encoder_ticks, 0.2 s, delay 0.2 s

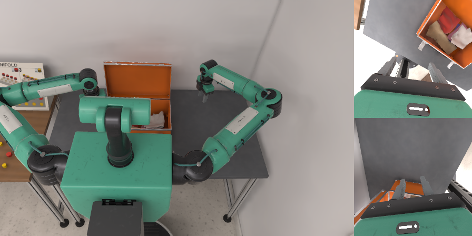R joints 109 51 -118 91 -79 75 -76, 636 -354 298, 2 0 -100, -92 -38 -2, 42. L joints 90 49 -83 124 97 -95 100, 456 182 346, -5 -2 -100, 41 -91 0, 90. Torso joints 816. Base. Camera -373 -113 1329, 64 -7 -77, -2 -100 8
3285,2629,701,3087,1150,2906,1179,42,3074,2606,1099,3459,3150,969,3183,90,816,0,0,2048

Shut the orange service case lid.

3304,2587,725,3085,1159,2912,1281,53,3046,2598,1069,3513,3042,994,3201,73,816,0,0,2048
